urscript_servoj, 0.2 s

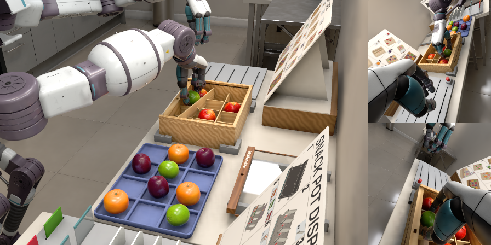R joints 122 18 -81 82 92 -61 -12, 807 167 870, 0 0 -100, 28 96 0, 24, tips 21 28 153, 22 87 154, 9 56 78. L joints 98 69 -41 96 96 -79 -22, 745 436 961, 0 0 -100, -71 71 0, 16, tips 22 -40 153, 34 -76 155, 9 -76 154. Torso joints 272. Base. Camera 1154 -966 1459, -27 82 -50, 95 31 -1
servoj([2.1239, 0.3123, -1.4146, 1.4264, 1.6023, -1.0577, -0.2149]) # right
rq_move(204) # right
set_thumb([0.021, 0.028, 0.153]) # right
set_index([0.022, 0.087, 0.154]) # right
set_middle([0.009, 0.056, 0.078]) # right
servoj([1.7180, 1.1963, -0.7076, 1.6751, 1.6796, -1.3839, -0.3850]) # left
rq_move(222) # left
set_thumb([0.022, -0.040, 0.153]) # left
set_index([0.034, -0.076, 0.155]) # left
set_middle([0.009, -0.076, 0.154]) # left
set_torso([0.272])
set_base([0.000, 0.000, 0.0000])

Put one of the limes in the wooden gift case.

servoj([2.1244, 0.3131, -1.4184, 1.4275, 1.6024, -1.0535, -0.2150]) # right
rq_move(237) # right
set_thumb([0.022, 0.038, 0.151]) # right
set_index([0.024, 0.077, 0.152]) # right
servoj([1.7192, 1.1963, -0.7072, 1.6754, 1.6799, -1.3851, -0.3844]) # left
set_middle([0.009, -0.077, 0.154]) # left
